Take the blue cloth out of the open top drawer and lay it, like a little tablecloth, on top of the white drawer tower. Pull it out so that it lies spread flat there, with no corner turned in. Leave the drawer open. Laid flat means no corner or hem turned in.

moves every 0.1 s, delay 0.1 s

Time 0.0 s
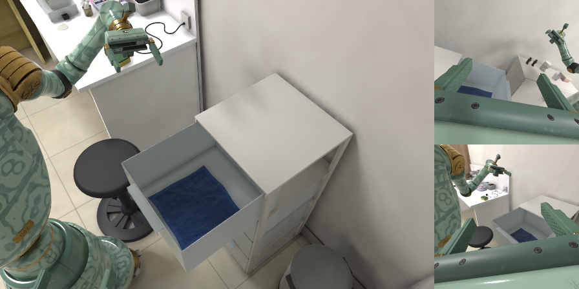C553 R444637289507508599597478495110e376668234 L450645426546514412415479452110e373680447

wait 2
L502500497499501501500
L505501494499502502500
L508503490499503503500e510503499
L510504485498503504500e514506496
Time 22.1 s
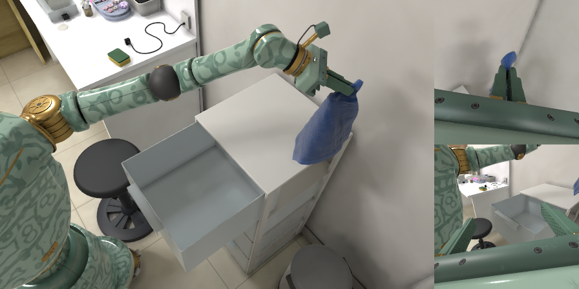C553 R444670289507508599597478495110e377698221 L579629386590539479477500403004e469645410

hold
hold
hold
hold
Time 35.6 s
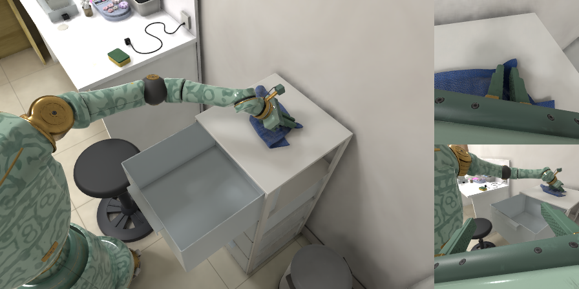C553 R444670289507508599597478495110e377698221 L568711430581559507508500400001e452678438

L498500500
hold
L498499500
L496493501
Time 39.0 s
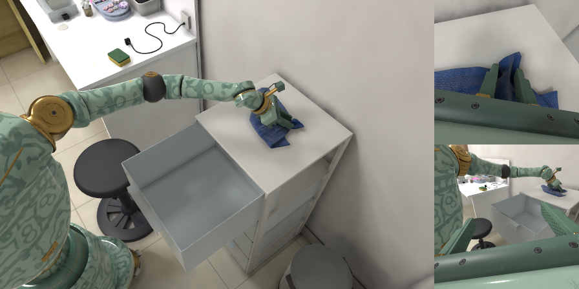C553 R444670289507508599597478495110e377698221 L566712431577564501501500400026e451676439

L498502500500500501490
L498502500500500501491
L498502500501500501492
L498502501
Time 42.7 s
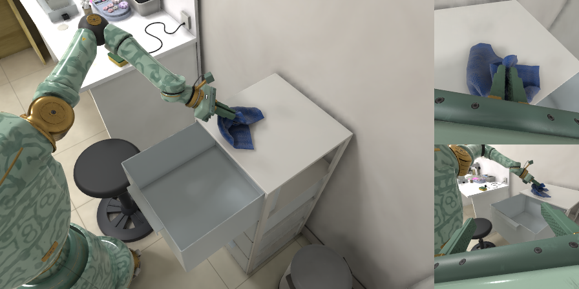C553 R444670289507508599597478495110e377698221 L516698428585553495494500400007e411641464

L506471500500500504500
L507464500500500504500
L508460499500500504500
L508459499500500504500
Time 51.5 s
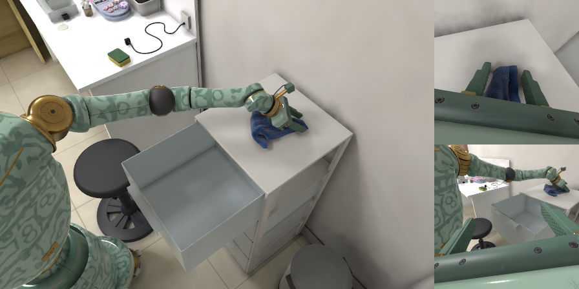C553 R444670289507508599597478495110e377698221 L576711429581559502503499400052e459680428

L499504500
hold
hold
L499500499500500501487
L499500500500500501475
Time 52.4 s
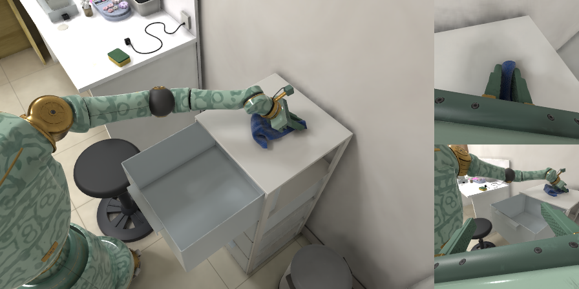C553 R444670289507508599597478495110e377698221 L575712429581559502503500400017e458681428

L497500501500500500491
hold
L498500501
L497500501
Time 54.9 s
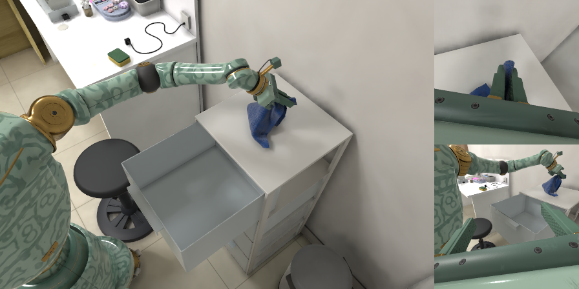C553 R444670289507508599597478495110e377698221 L562685430582557502502500400008e448670445

L484458489500503498500
L484453487500503497500
L486452486500503497500
L490452484499503497500
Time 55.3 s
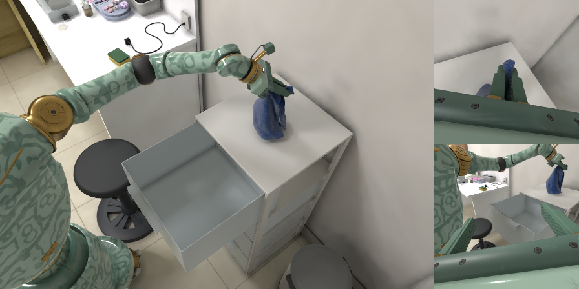C553 R444670289507508599597478495110e377698221 L555669426584554499499500400008e445665448

L494452483499504497500
L497452482500504496500
L498455482500504496500
L498465486500503497500
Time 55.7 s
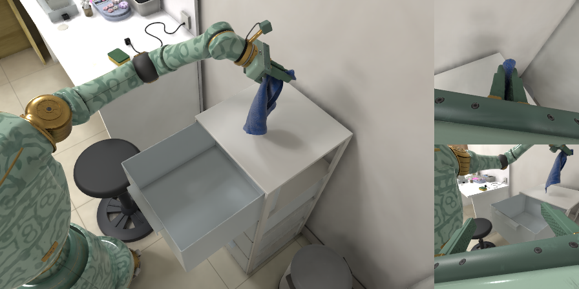C553 R444670289507508599597478495110e377698221 L552645418587549494493500400008e451660443

L499476491500502498500
L500488495
hold
L499499500
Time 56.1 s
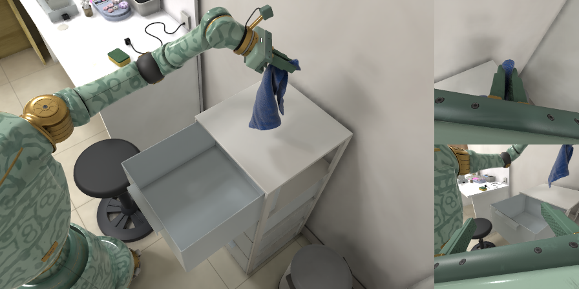C553 R444670289507508599597478495110e377698221 L552637414588547492491500400007e453658441

hold
hold
hold
hold
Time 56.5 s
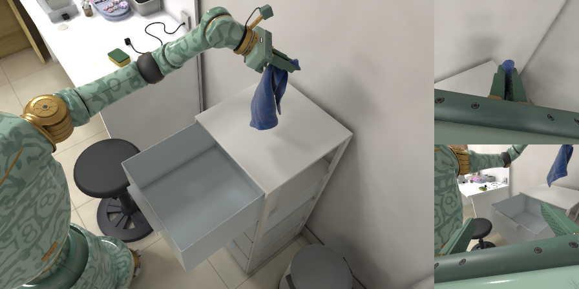C553 R444670289507508599597478495110e377698221 L552637414588547492491500400007e453658441

hold
hold
hold
hold
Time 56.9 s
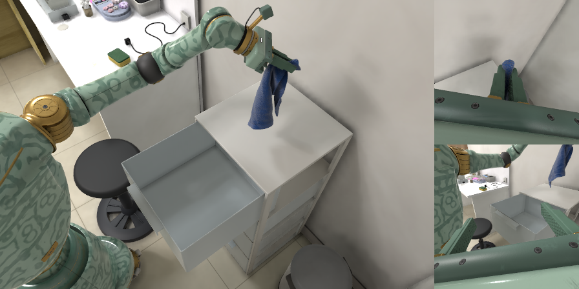C553 R444670289507508599597478495110e377698221 L552637414588547492491500400007e453658441

hold
hold
hold
hold
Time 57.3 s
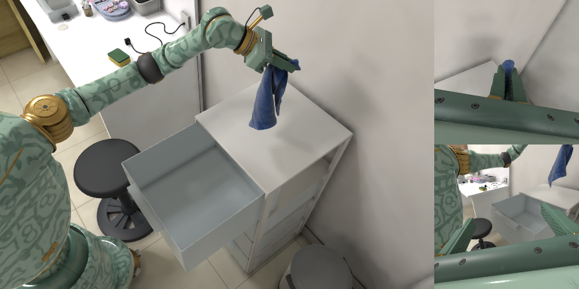C553 R444670289507508599597478495110e377698221 L552637414588547492491500400007e453658441

hold
hold
hold
hold
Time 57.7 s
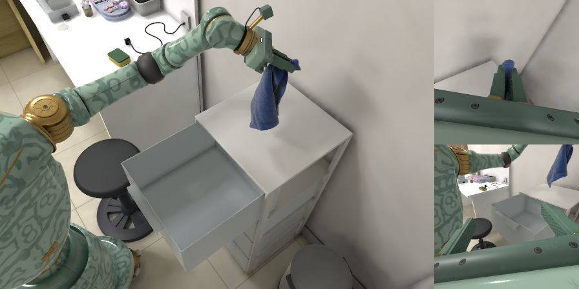C553 R444670289507508599597478495110e377698221 L552637414588547492491500400007e453658441

hold
hold
hold
hold
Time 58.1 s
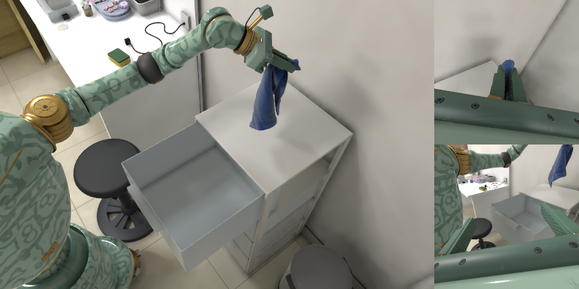C553 R444670289507508599597478495110e377698221 L552637414588547492491500400007e453658441

hold
hold
hold
hold
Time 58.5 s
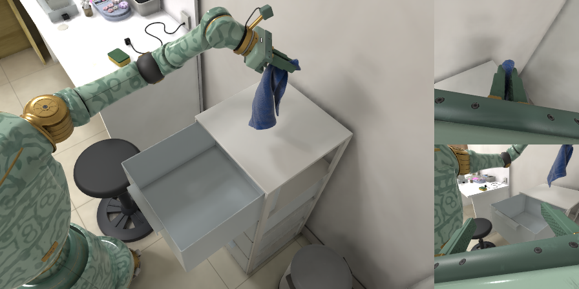C553 R444670289507508599597478495110e377698221 L552637414588547492491500400007e453658441

hold
hold
hold
hold
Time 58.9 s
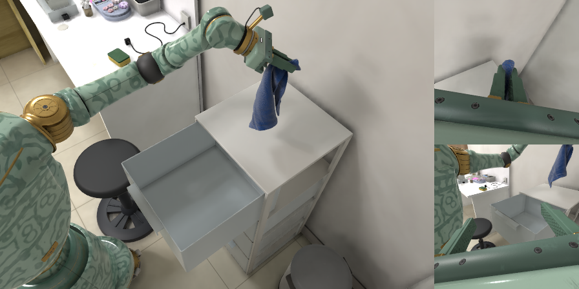C553 R444670289507508599597478495110e377698221 L552637414588547492491500400007e453658441

hold
hold
hold
hold
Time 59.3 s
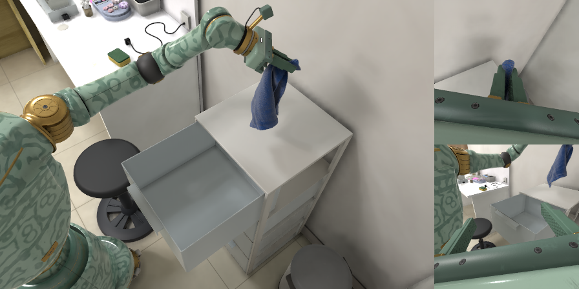C553 R444670289507508599597478495110e377698221 L552637414588547492491500400007e453658441

hold
hold
hold
hold
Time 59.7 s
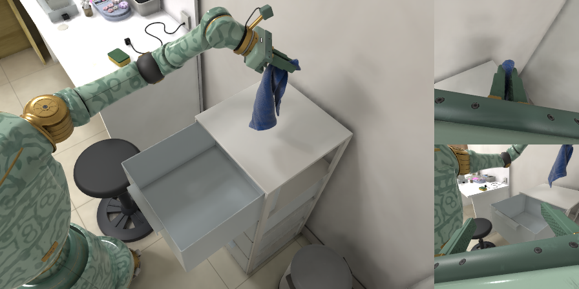C553 R444670289507508599597478495110e377698221 L552637414588547492491500400007e453658441

hold
hold
hold
hold
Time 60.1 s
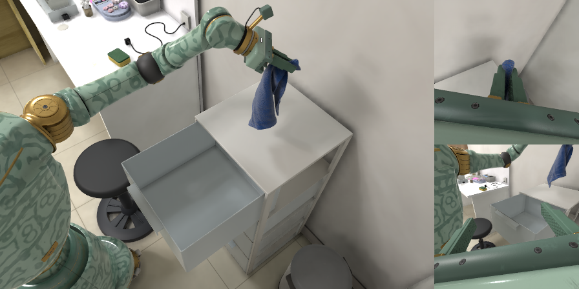C553 R444670289507508599597478495110e377698221 L552637414588547492491500400007e453658441

hold
hold
hold
hold
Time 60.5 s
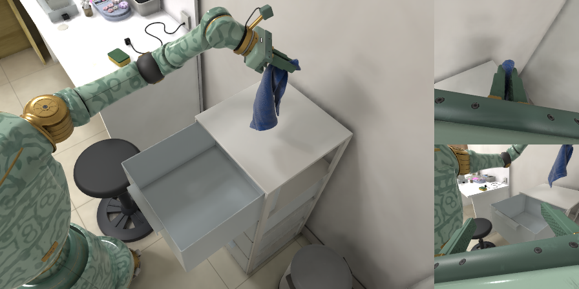C553 R444670289507508599597478495110e377698221 L552637414588547492491500400007e453658441

hold
hold
hold
hold
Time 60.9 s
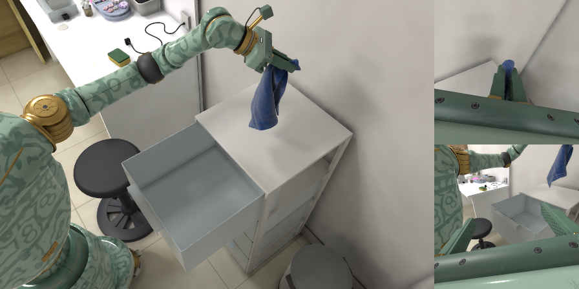C553 R444670289507508599597478495110e377698221 L552637414588547492491500400007e453658441

hold
hold
hold
hold
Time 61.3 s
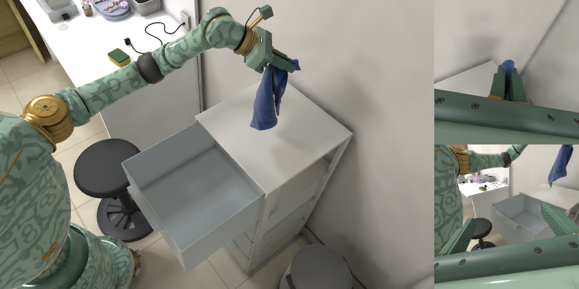C553 R444670289507508599597478495110e377698221 L552637414588547492491500400007e453658441

hold
hold
hold
hold
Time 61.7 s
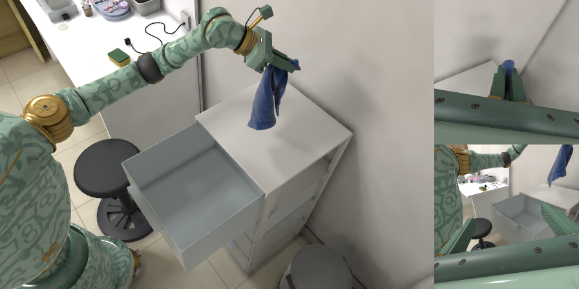C553 R444670289507508599597478495110e377698221 L552637414588547492491500400007e453658441

hold
hold
hold
hold
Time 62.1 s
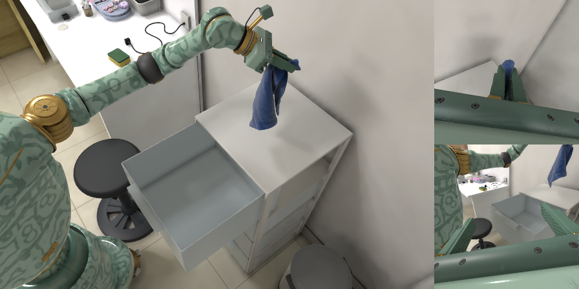C553 R444670289507508599597478495110e377698221 L552637414588547492491500400007e453658441

hold
hold
hold
hold
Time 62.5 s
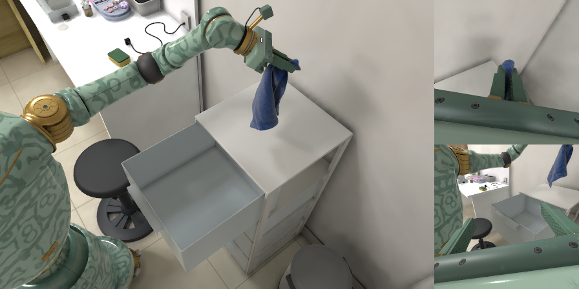C553 R444670289507508599597478495110e377698221 L552637414588547492491500400007e453658441

hold
hold
L501499511
L503499522500500499500
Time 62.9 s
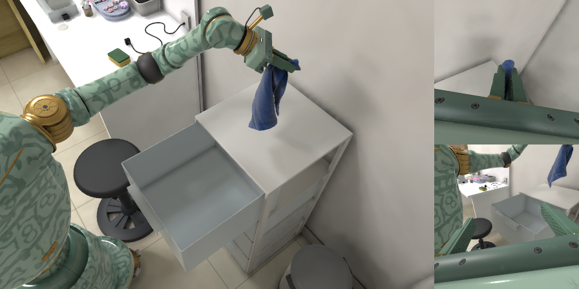C553 R444670289507508599597478495110e377698221 L552637415588547492490500400007e453658441

L503500531499499498500
L503500535499499498500
L504499537500499498500
L504499537500499498500
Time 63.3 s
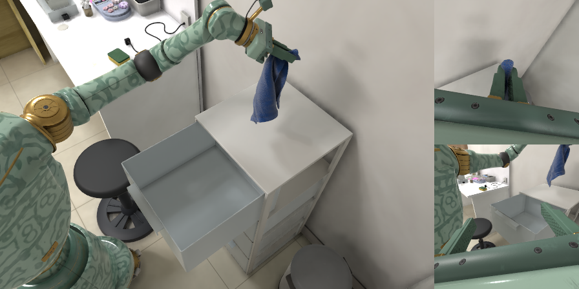C553 R444670289507508599597478495110e377698221 L554637428589545492491499400007e450658445

L504499537500499498500
L504499537500499498500
L504499537500499498500
L504499536500499498500
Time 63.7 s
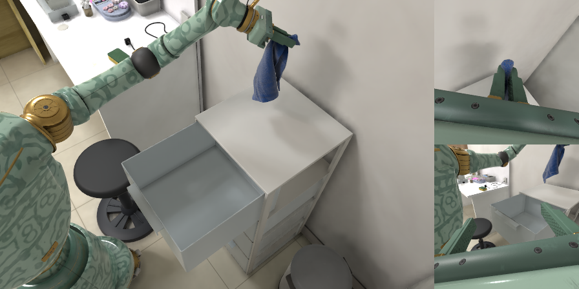C553 R444670289507508599597478495110e377698221 L556637442590543493492499400007e449657446

L504499536500499498500
L504500535500499498500
L503500529
L503499522500499499500
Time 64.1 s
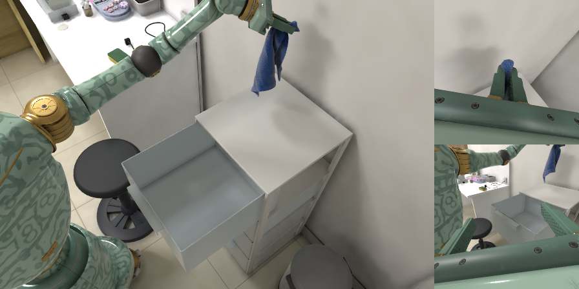C553 R444670289507508599597478495110e377698221 L558637460591540494493499400007e451654443

L501499512
hold
hold
hold
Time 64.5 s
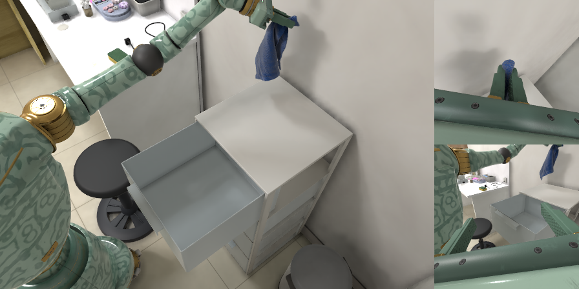C553 R444670289507508599597478495110e377698221 L559637464592540494494499400007e452652443

hold
hold
hold
hold
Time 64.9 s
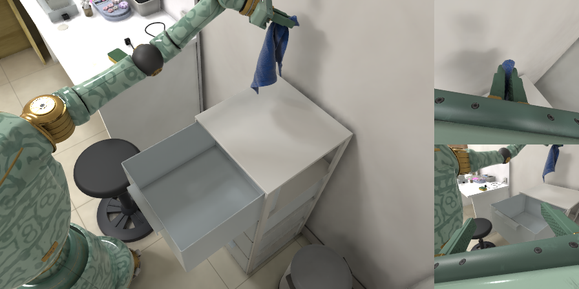C553 R444670289507508599597478495110e377698221 L559637464592540495494499400007e452652443

hold
hold
hold
hold
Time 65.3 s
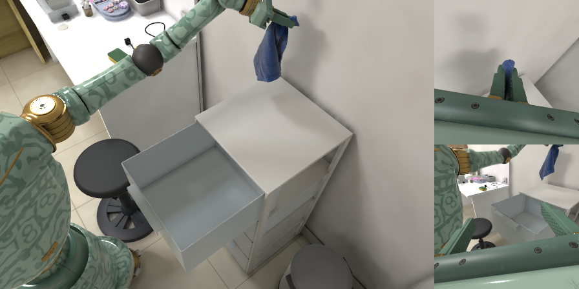C553 R444670289507508599597478495110e377698221 L559637464592540495494499400007e452652443

hold
hold
hold
hold
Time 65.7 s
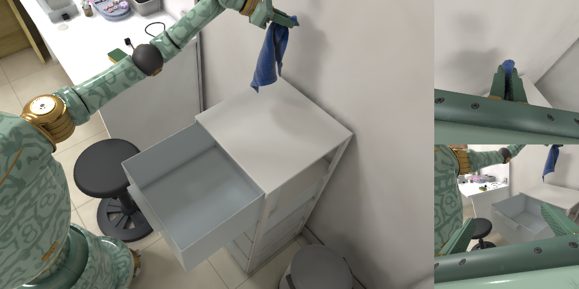C553 R444670289507508599597478495110e377698221 L559637464592540495494499400007e452652443

hold
hold
hold
hold
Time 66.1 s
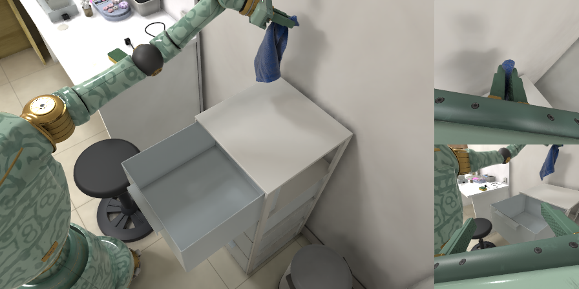C553 R444670289507508599597478495110e377698221 L559637464592540495494499400007e452652443

hold
hold
hold
hold
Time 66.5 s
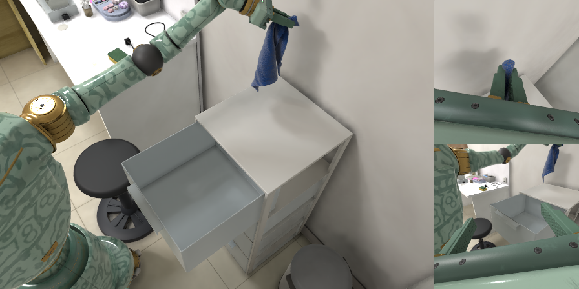C553 R444670289507508599597478495110e377698221 L559637464592540495494499400007e452652443

hold
hold
hold
hold
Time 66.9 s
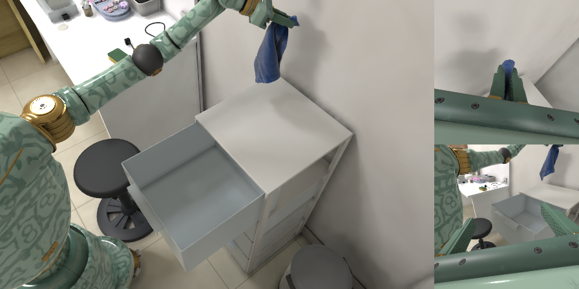C553 R444670289507508599597478495110e377698221 L559637464592540495494499400007e452652443

hold
hold
hold
hold
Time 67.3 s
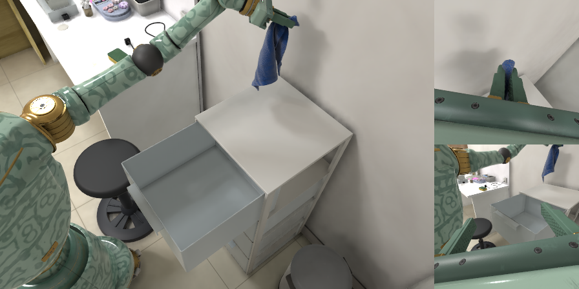C553 R444670289507508599597478495110e377698221 L559637464592540495494499400007e452652443

hold
hold
hold
hold
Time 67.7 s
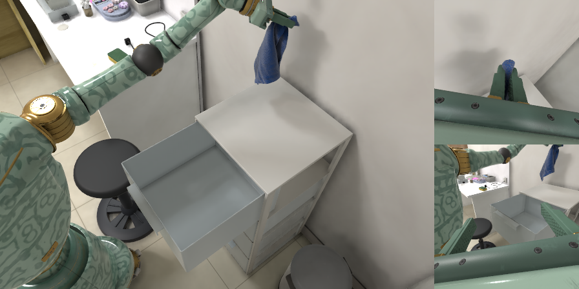C553 R444670289507508599597478495110e377698221 L559637464592540495494499400007e452652443

hold
hold
hold
hold
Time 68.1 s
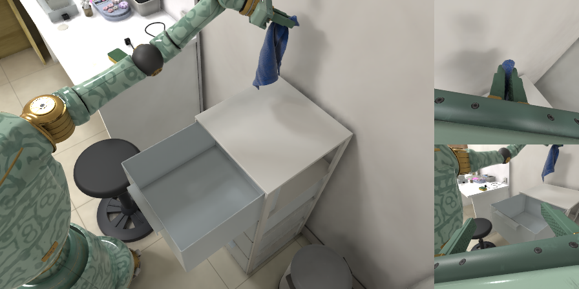C553 R444670289507508599597478495110e377698221 L559637464592540495494499400007e452652443

hold
hold
hold
hold
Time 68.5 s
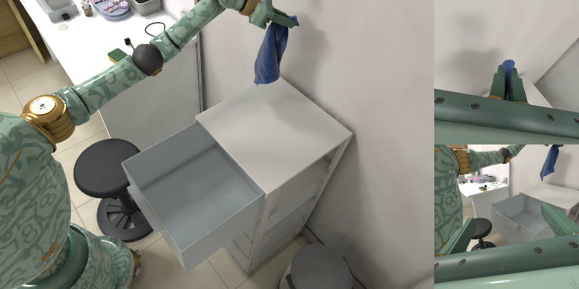C553 R444670289507508599597478495110e377698221 L559637464592540495494499400007e452652443

hold
hold
hold
hold
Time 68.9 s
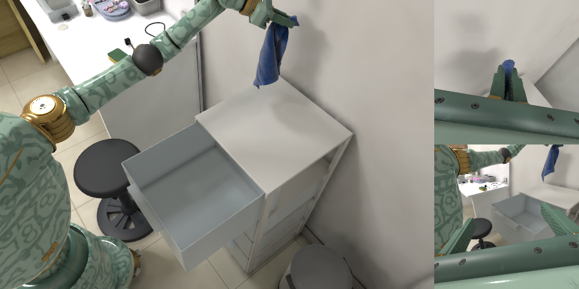C553 R444670289507508599597478495110e377698221 L559637464592540495494499400007e452652443

hold
hold
hold
hold
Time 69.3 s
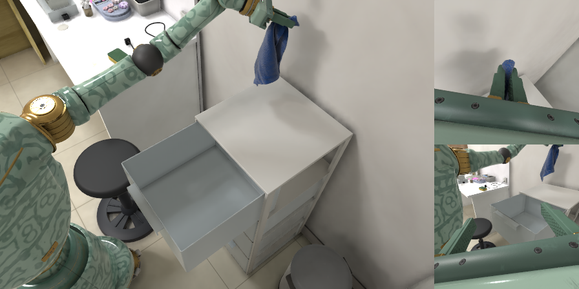C553 R444670289507508599597478495110e377698221 L559637464592540495494499400007e452652443

hold
hold
hold
hold
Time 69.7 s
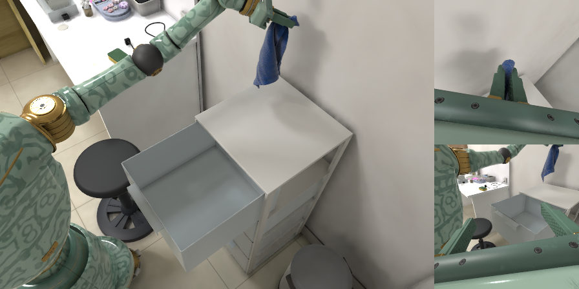C553 R444670289507508599597478495110e377698221 L559637464592540495494499400007e452652443

hold
hold
hold
hold
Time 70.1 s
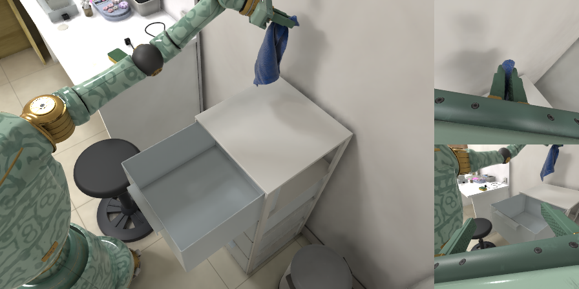C553 R444670289507508599597478495110e377698221 L559637464592540495494499400007e452652443

hold
hold
hold
hold
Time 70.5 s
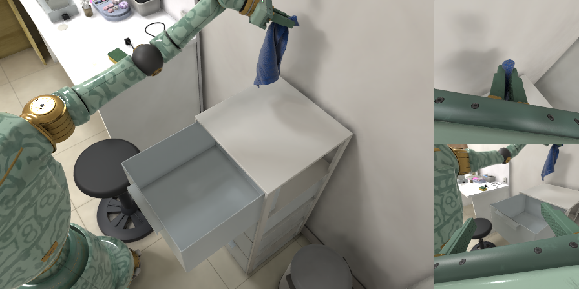C553 R444670289507508599597478495110e377698221 L559637464592540495494499400007e452652443

hold
hold
hold
L500499503500497500500
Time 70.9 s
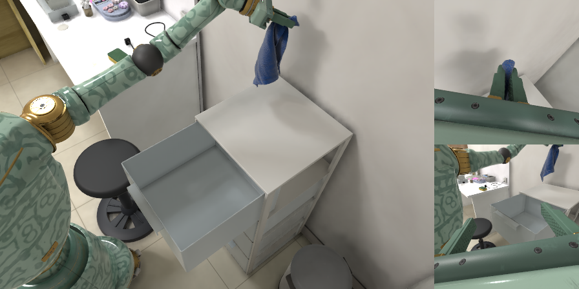C553 R444670289507508599597478495110e377698221 L559637464592540495494499400007e452652443

L500498506500493501500
L500498509500488502500
L500497510500484502500
L500497511500481502500e501497498
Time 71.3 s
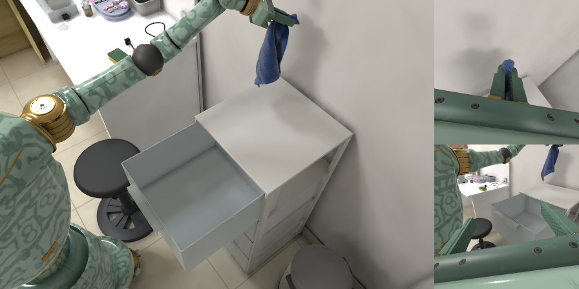C553 R444670289507508599597478495110e377698221 L559636467591541507508499400007e452652442

L500498511500481503495e501491497
L499500510500482503500e503490496
L498501506499484502500e504495495
L498508493499490501500e498501503
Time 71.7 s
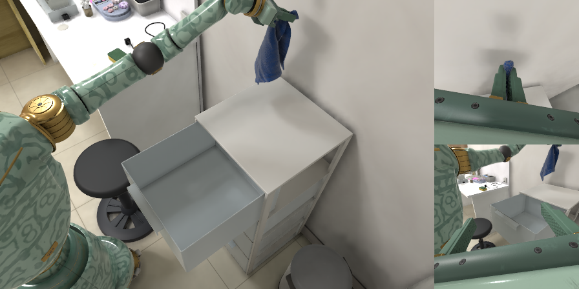C553 R444670289507508599597478495110e377698221 L560636471584545530534500406005e453649441

L498516481500496501500e493507509
L497521476
L497521473499500502500
L497522472
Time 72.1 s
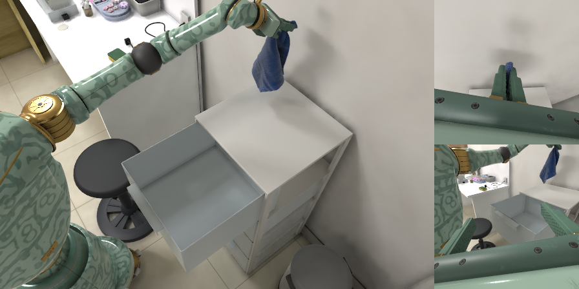C553 R444670289507508599597478495110e377698221 L559644463582546535540500408005e450653444

L497523471499501502500
L497525470499502502500
L496526469499503503500
L496526469499503503500
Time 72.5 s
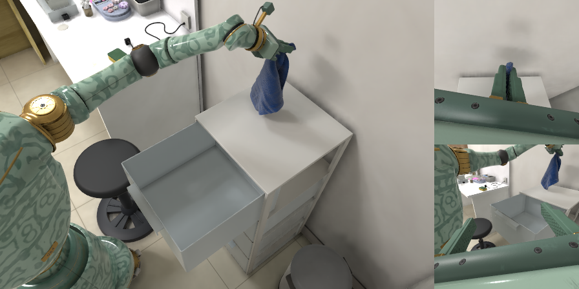C553 R444670289507508599597478495110e377698221 L558654450581549533538500407005e448656447

L496526469499503503500
L496527468499504503500
L496527468499504503500
L495527469499503503500
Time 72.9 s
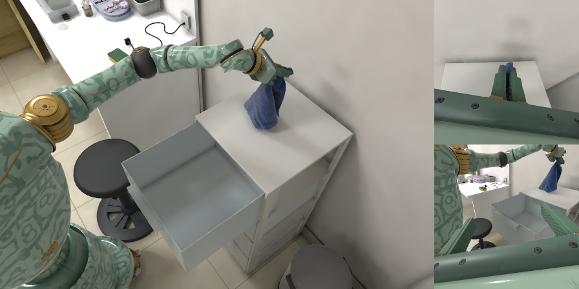C553 R444670289507508599597478495110e377698221 L556666436580553528533500406005e448659447

L495527469499503502500
L496526469499506502500
L496527470499509503500
L495528470499514502500
